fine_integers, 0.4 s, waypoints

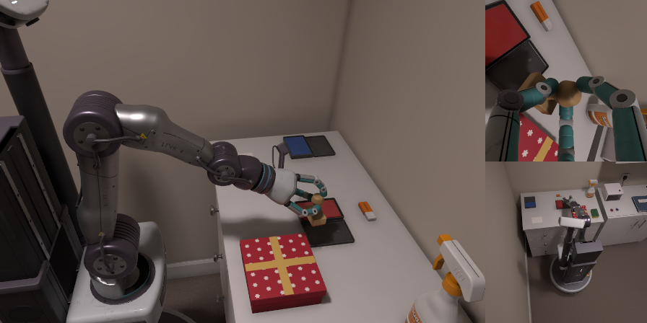R 494 -1 936, 86 0 -51, 25 -87 43, 21, tips 0 -16 123, 16 9 123, -15 9 123. Camera 251 -542 1456, 12 80 -59, 99 -15 0
49394,-128,93555,24393,6505,13870,2083,0,-1557,12327,1604,926,12321,-1494,863,12275

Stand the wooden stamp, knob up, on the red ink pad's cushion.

53802,7660,91332,24308,8632,14521,622,0,-381,11744,18,34,11523,-97,164,11575
